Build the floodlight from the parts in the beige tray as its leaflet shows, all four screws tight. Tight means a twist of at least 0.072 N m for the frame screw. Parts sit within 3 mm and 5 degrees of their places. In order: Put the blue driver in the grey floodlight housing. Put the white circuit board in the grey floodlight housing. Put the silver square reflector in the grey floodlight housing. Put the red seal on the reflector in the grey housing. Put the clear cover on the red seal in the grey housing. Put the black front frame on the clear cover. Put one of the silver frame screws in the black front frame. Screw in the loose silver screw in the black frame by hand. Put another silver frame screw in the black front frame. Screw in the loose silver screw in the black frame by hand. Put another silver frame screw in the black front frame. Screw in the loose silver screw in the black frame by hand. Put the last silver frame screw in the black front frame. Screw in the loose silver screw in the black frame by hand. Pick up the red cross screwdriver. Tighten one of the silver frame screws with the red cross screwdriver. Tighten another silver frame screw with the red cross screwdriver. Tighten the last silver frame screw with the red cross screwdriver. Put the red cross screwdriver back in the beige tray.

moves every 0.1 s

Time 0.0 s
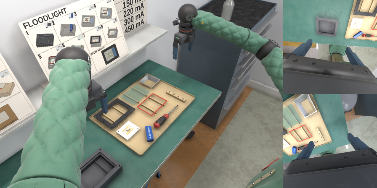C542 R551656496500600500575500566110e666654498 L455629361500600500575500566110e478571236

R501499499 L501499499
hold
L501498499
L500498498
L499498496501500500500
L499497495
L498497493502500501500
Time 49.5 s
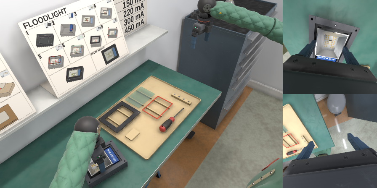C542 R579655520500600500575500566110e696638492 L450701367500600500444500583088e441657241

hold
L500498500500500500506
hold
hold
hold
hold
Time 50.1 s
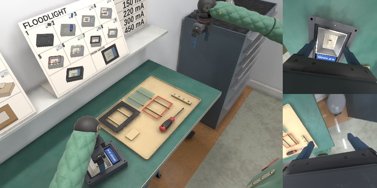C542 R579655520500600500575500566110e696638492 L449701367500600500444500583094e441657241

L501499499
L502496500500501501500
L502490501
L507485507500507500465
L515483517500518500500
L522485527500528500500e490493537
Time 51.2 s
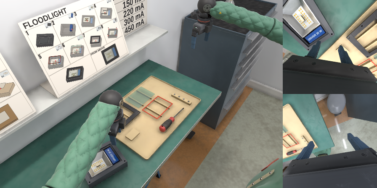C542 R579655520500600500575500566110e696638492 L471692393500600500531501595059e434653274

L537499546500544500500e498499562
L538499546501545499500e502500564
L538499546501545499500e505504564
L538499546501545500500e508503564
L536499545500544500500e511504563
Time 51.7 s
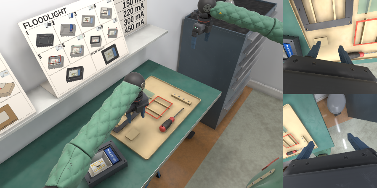C542 R579656520500600500575500566110e697638492 L492692419500600500592500539059e436652307

L537498546500544500500e514504563
L536502545501544500500e516504558
L534507542501543500500
L531510538501541500500
L524513529501533500500
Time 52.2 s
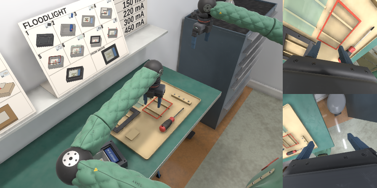C542 R579655521500600500575500566110e696638492 L511695444500600499591500458059e445654337

L517514520501525500500
L510510511501516500500
L505504505500508500500
L502501501
hold
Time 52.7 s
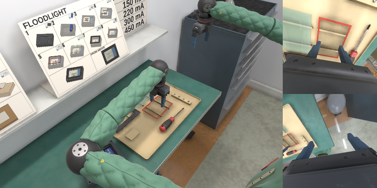C542 R579655520500600500575500566110e696638492 L517701451500600499576500435059e449657345

hold
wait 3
L499498498
hold
hold
hold
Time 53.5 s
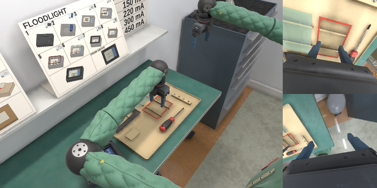C542 R579655520500600500575500566110e696638492 L516701450500600500576500435059e449658345

L501502499e502502504
L502506499e502503504
L502510499501501500500
L502511500
L502510499
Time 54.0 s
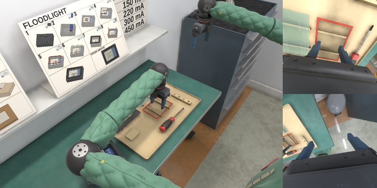C542 R579655520500600500575500566110e696638492 L517705451500600500576500435059e449659345

L501507499
L500503499
hold
hold
L500498499500500500515
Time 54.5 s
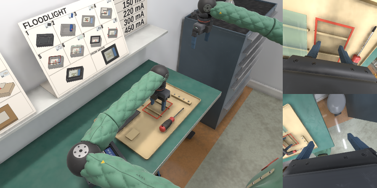C542 R579655520500600500575500566110e696638492 L517707451500600500576500435059e449660345

hold
hold
hold
hold
L500493498
L500487498
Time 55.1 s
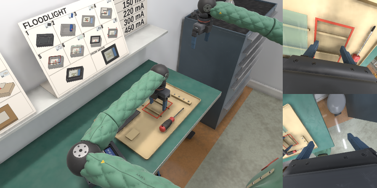C542 R579655520500600500575500566110e696638492 L517705451500600500576500435071e449660345

L500485499
L500487499
L500491499
hold
hold
hold
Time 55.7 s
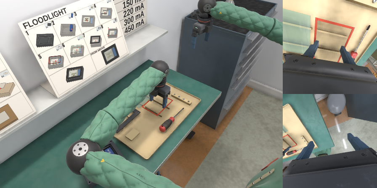C542 R579655520500600500575500566110e696638492 L517701451500600500576500435071e449658345

L497495495
L494492490500501500500
L487487482500502500500
L480484473500503500500e489494475
L472485462500504500500
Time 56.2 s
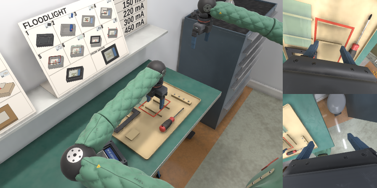C542 R579655520500600500575500566110e696638492 L512697444500600500574500433071e445655337

L466489454500504500500
L463494451500504499500
L461497450500505499500e485504443
L462499449499505500500e488502443
L462498449499505500500e491505443
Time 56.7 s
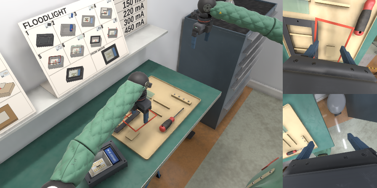C542 R579655520500600500575500566110e697637492 L492694418500600500568500426071e436655306

L461499449500505500500e494507441
L462499450500504500500e497504441
L463499450499504500500
L463499450499505500500
L462500450500505500500
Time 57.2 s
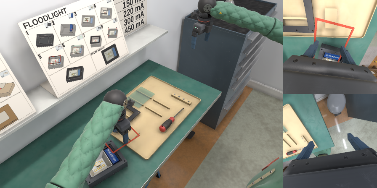C542 R579655520500600500575500566110e697638492 L470694391500600500561500420071e434657271

L464502452500504500500
L469504458499504501500e508503456
L476505468499503501500e508501469
L484504478500502500500e505502479
L491502487500501500500e503504490
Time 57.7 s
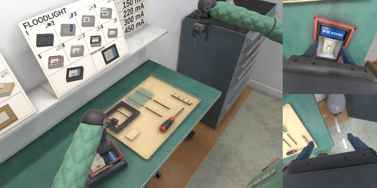C542 R579655520500600500575500566110e697638492 L455697371500600500555500417071e439659247

L496499494e501499498
L500500498e499500504
Le498503505
hold
hold
